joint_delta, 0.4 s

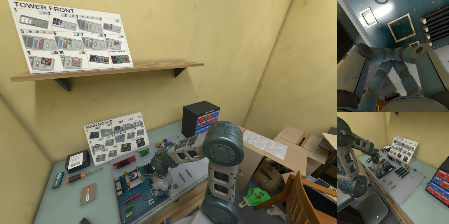R joints 74 -107 3 137 0 40 102, 326 -22 53, 0 0 -100, 35 -94 0, 5, tips 0 -11 156, 12 0 157, 0 13 157, -12 0 157. Torso joints 591. Base. Camera 20 118 740, 76 -44 -48, -50 -87 0

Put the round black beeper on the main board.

R496501512502499486509495t500518489i473500481m500473482r528500481 B500500500
